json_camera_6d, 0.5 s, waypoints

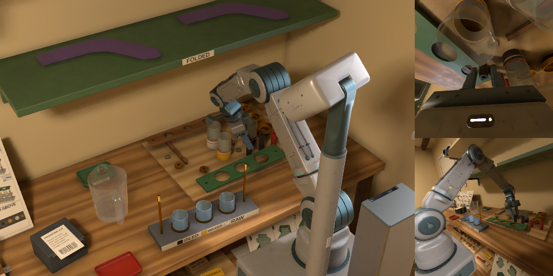R 148 16 2085, 43 72 55, -2 -60 80, 32. Base. Camera 1328, -1 -80 -60
{"arm": {"position": [0.148, 0.016, 2.085], "rotation": [-0.901, 0.360, 0.241, -0.025, -0.598, 0.801], "gripper": 0.032}, "base": [0.000, 0.000, 0.000]}

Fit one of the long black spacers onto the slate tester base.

{"arm": {"position": [0.147, 0.008, 2.079], "rotation": [-0.901, 0.360, 0.240, -0.025, -0.598, 0.801], "gripper": 0.012}, "base": [0.000, 0.000, 0.000]}
